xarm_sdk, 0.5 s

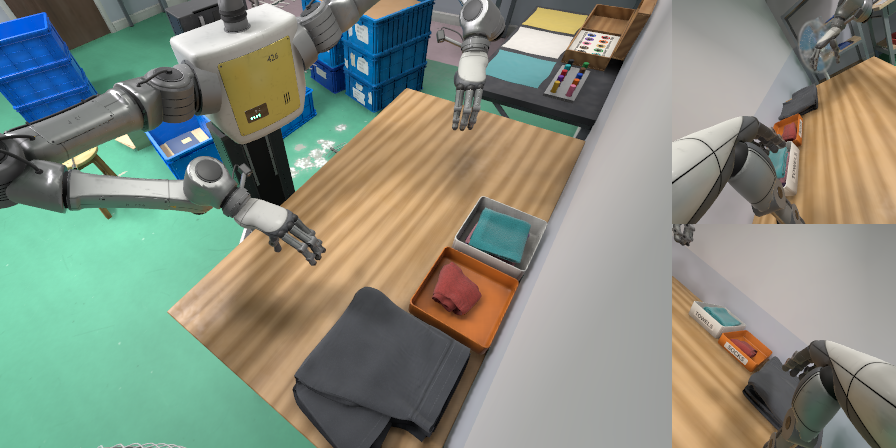R 547 -217 994, 31 14 -94, 86 38 34, 99, tips 9 -6 133, 25 108 136, 6 109 135, -12 109 131. L 531 336 1054, 9 -11 -99, -62 77 -14, 98, tips 9 6 134, 25 -109 136, 7 -108 136, -11 -109 131. Base. Camera 955 -396 1601, -51 36 -78, 64 76 -7
right.set_servo_cartesian([546.8, -216.9, 994.1, 160.1, 0.0, 113.9])
right.set_gripper_position(808)
right.move_thumb(9.4, -6.1, 133.3)
right.move_index(25.0, 108.5, 135.5)
right.move_middle(6.4, 108.7, 135.4)
right.move_ring(-11.7, 108.7, 131.3)
left.set_servo_cartesian([531.3, 336.4, 1053.7, -171.7, 0.1, -141.2])
left.set_gripper_position(807)
left.move_thumb(9.3, 6.3, 134.2)
left.move_index(25.1, -108.6, 135.6)
left.move_middle(6.8, -108.1, 135.6)
left.move_ring(-11.4, -109.2, 131.4)
base.move(0.0, 0.0, 0.0)

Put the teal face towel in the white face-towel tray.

finish()
